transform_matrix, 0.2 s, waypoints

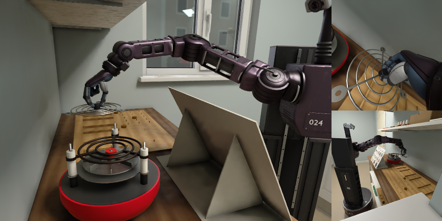R 149 -734 204, 0 0 -100, 47 -88 0, 13, tips 13 26 104, 20 52 105, 4 52 105, -8 35 47, -18 35 43. Base. Camera 819 -391 375, -96 -15 -25, -16 99 2
matrix: 0.883 0.470 -0.004 0.149 0.470 -0.883 -0.002 -0.734 -0.005 0.000 -1.000 0.204; gripper: 0.013; thumb: 0.013 0.026 0.104; index: 0.020 0.052 0.105; middle: 0.004 0.052 0.105; ring: -0.008 0.035 0.047; little: -0.018 0.035 0.043
base: 0.000 0.000 0.000

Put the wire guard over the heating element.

matrix: 0.903 0.431 -0.004 0.195 0.431 -0.903 -0.001 -0.701 -0.004 -0.001 -1.000 0.225; gripper: 0.000; thumb: 0.015 0.045 0.096; index: 0.018 0.042 0.102; middle: 0.004 0.042 0.101
